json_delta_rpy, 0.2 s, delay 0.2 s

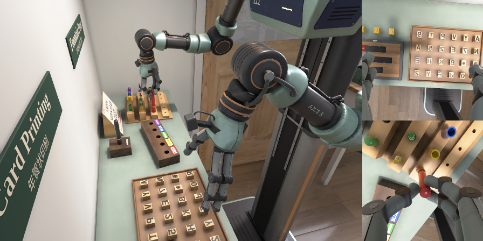R 402 -367 139, -6 -8 -99, -83 -55 10, 6, tips 0 -13 145, 12 10 146, -12 11 147. L 402 265 268, 37 0 -93, 0 -100 0, 126, tips 0 75 145, 12 -74 147, -12 -74 147. Base. Camera 527 576 625, -22 -80 -56, -96 27 0

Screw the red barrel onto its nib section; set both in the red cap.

{"right": {"position": {"x": -1.0, "y": -0.5, "z": -19.8}, "rotation": {"roll": 1.6, "pitch": -1.5, "yaw": 0.0}, "grip": 0.17, "thumb": {"thumb_x": 0.0, "thumb_y": -3.4, "thumb_z": 0.7}, "index": {"index_x": 0.0, "index_y": 6.2, "index_z": 1.1}, "middle": {"middle_x": 0.0, "middle_y": 5.8, "middle_z": 1.0}}}
